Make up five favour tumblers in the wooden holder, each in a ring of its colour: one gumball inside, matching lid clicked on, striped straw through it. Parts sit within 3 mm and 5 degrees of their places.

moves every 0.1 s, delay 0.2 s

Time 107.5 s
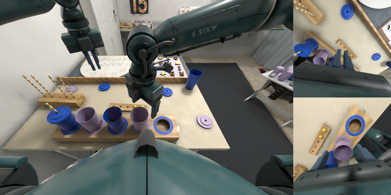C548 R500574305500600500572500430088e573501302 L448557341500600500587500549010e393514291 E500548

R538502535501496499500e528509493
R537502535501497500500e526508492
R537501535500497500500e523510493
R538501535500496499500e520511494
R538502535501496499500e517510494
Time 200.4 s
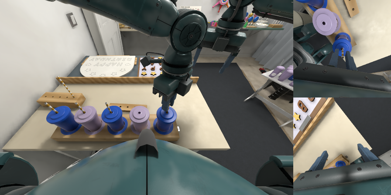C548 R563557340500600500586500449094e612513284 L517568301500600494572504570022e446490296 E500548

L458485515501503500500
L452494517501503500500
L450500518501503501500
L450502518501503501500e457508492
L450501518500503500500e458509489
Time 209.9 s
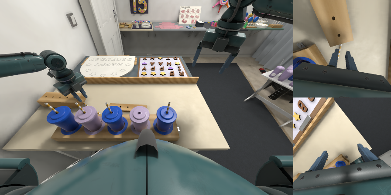C548 R563557340500600500586500449094e612513284 L415600337500600500555500584022e376526274 E500548

hold
L500500500500500500485
hold
hold
hold
hold
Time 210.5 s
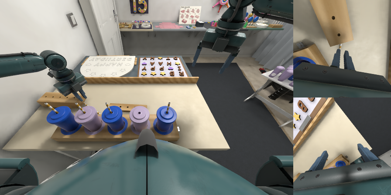C548 R563557340500600500586500449094e612513284 L415601336500600500555500584008e376526274 E500548

hold
L500500500500500500516
hold
hold
hold
L501508498
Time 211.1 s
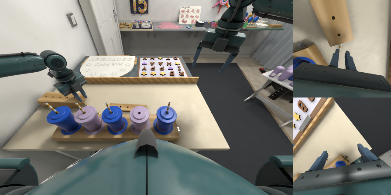C548 R563557340500600500586500449094e612513284 L415601336500600500555500584020e376526274 E500548

L501523494499500500500
L500530494
L500527497e500514503
L500517499
L500507500
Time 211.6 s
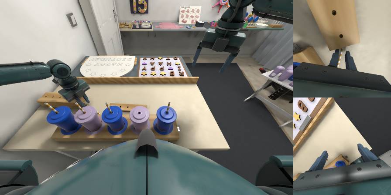C548 R563557340500600500586500449094e612513284 L415610334500600499555501583020e376529275 E500548

hold
hold
hold
hold
L500500500
L500499500
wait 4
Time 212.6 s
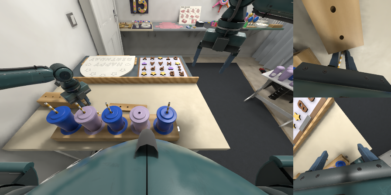C548 R563557340500600500586500449094e612513284 L415612334500600499555501583020e376531276 E500548

hold
L500500500500500500505
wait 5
L500500500500500500482
hold
hold
hold
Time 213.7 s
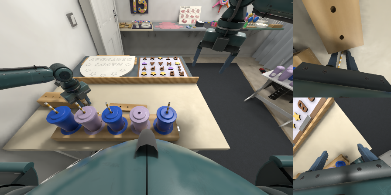C548 R563557340500600500586500449094e612513284 L415612334500600499555500583025e376531275 E500548

hold
hold
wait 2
L500493506
L500482516
L502478520501503501500
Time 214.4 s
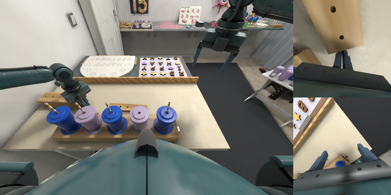C548 R563557340500600500586500449094e612513284 L415612334500600499555500583005e376531275 E500548

L504481518504509502500
L505486514506513503500
L506491510506515504500
L507494509506516504500
L506494509507516503500
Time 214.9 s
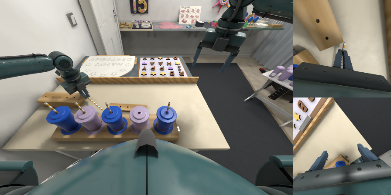C548 R563557340500600500586500449094e612513284 L417603343498600505564498577005e379528279 E500548

L506493508507516503500e500496499
L506493508506516503500e501494500
L507493509506516503500
L507494508507516504500
L507493508507516504500
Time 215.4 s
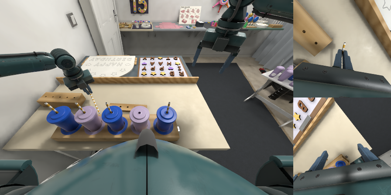C548 R563557340500600500586500449094e612513284 L420599348495598518585495553005e379526280 E500548

L507493508506516503500
L507493509506516503500
L507493508507516503500
L508493508507515503500
L507494507506515503500
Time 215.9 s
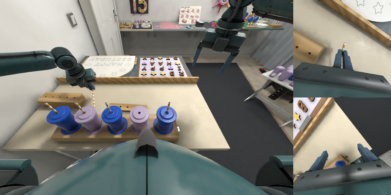C548 R563557340500600500586500449094e612513284 L424596353496595531597496523005e379526279 E500548

L506498501505512503500
L503504491503507502500
L501506488e495500492
L500504493
hold
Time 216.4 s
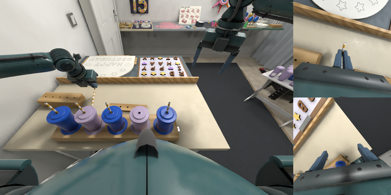C548 R563557340500600500586500449094e612513284 L428594353500591541600500499005e378527277 E500548

hold
hold
hold
L500500491
L500498483499500500500
L500493484496500500500
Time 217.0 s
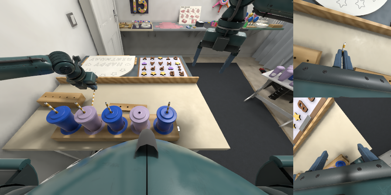C548 R563557340500600500586500449094e612512284 L428595351500591541600500499005e377526276 E500548

L500489490493501500500
L500488492492500500500
L500487491492500500500
L500486490492500500500
L500486489491500500500
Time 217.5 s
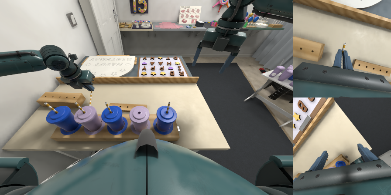C548 R563557340500600500586500449094e612512284 L427590344500595531600500499006e376525273 E500548

L500486487491500500500
L500486486492500500500
L499486483492500500500e500492497
L499486481492500500500
L500487480493500500500
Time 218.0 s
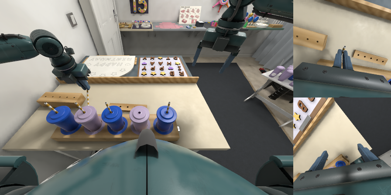C548 R563557340500600500586500449094e612513284 L427582337500599516600500499006e376522273 E500548

L500489479494500500500
L500490478494500501500
L499492477495500501500
L500493477496500500500
L500495477497500500500
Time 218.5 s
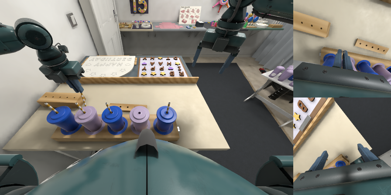C548 R563557340500600500586500449094e612513284 L427576326500600504600500499006e375520270 E500548

L499497477498500500500
L500496479
L500485489e499495493
L500475500
L500472505
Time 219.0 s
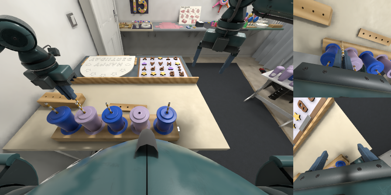C548 R563557340500600500586500449094e612513284 L427572314500600501600500499006e372523263 E500548

L500476505
L500486503
L500495501
hold
hold
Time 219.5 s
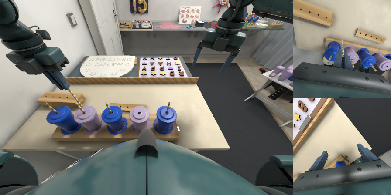C548 R563557340500600500586500449094e612513284 L427561315500600500600500499006e373518264 E500548

hold
L507489502499499500500
L515478503499497500500
L528474503500495500500
L538475504500492500500e522472520
L543476503500491500500e527469521
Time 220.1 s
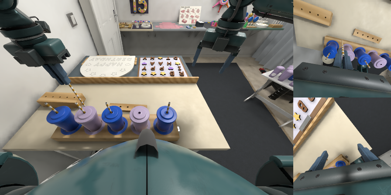C548 R563557340500600500586500449094e612513284 L432554316500600500600500502006e375514266 E500548

L544476500500491500500e528472519
L544476497500491499500e529474517
L543477494500490499500e530475514
L543477491500490500500e530475511
L542479488500490500500e531476508
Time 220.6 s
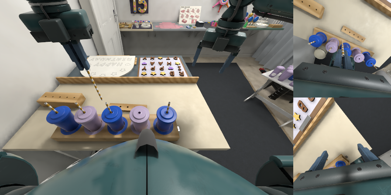C548 R563557340500600500586500449094e612513284 L455541316500600500598500520006e390499277 E500548

L543487484499490499500e530479505
L544496480499490499500e530481504
L542501475500490500500
L539502473500490500500
L533502476500491499500
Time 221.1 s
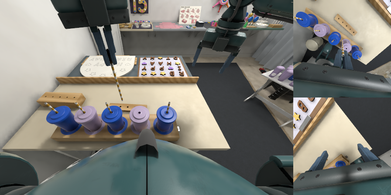C548 R563557340500600500586500449094e612513284 L479534308500600500592500538006e407486281 E500548

L524501482500494499500
L512501490500497499500
L504500497
hold
hold
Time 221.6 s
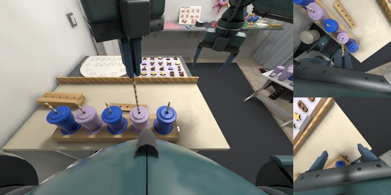C548 R563557340500600500586500449094e612513284 L492534298500600500587500549006e419480281 E500548

hold
L502506503499500502500
L504513505499500504500
L505516505500500503500
L503516503500500502500e507500503
L501519500
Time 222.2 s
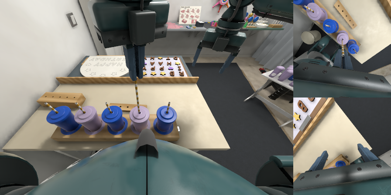C548 R563557340500600500586500449094e612513284 L494538299497600499587503549006e421480283 E500548

L500525499
L500535499
L500544499
L500547499e506509512
L500544498
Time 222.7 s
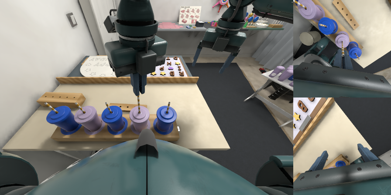C548 R563557340500600500586500449094e612513284 L494553299495600499587504549006e424483287 E500548

L500533498
L500522499
L500510500
L499503500
hold
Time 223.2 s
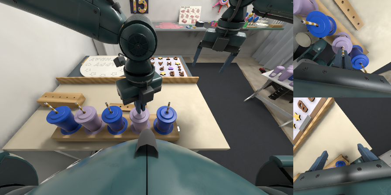C548 R563557340500600500586500449094e612513284 L494572299495600499587504549006e427487293 E500548

hold
hold
L500500500500500500540
L500500500500500500540
L500500500500500500540
L500500500500500500540
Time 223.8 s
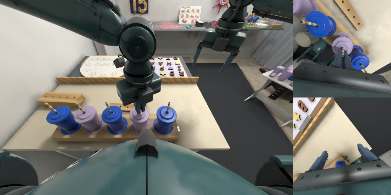C548 R563557340500600500586500449094e612513284 L494572299496600500587504549011e427488293 E500548

L500500500500500500540
L500500500500500500537
hold
hold
hold
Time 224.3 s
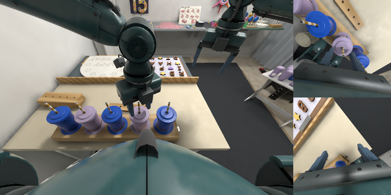C548 R563557340500600500586500449094e612513284 L494572299496600500587504549056e427488293 E500548

hold
L500492500
L500477501
L500467507
L499464518e494494492
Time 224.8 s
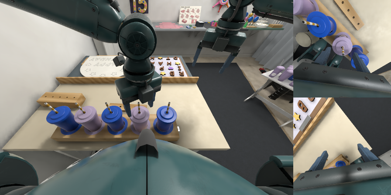C548 R563557340500600500586500449094e612513284 L494569299496600500587504549070e427487292 E500548

L499469531500500499500e496498497
L499479542500500498500e498505505
L498487547500500498500e502509510
L498489548501500498500e505510511
L499489544e507509510
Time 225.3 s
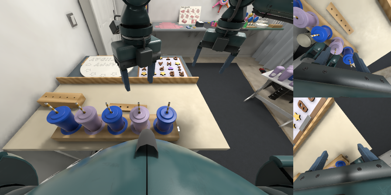C548 R563557340500600500586500449094e612513284 L494554314498600499587502549070e424487291 E500548

L499491535501500499500e508507508
L499495523
L499498510
hold
hold
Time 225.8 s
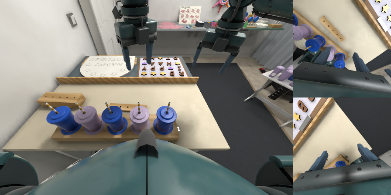C548 R563557340500600500586500449094e612513284 L493549333500600500587500549070e427491296 E500548

hold
hold
hold
hold
hold
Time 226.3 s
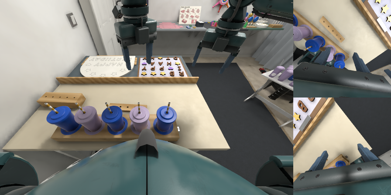C548 R563557340500600500586500449094e612513284 L493549333500600500587500549070e427491296 E500548

hold
hold
hold
hold
hold
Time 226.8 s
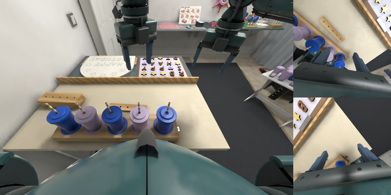C548 R563557340500600500586500449094e612513284 L493549333500600500587500549070e427491296 E500548

done
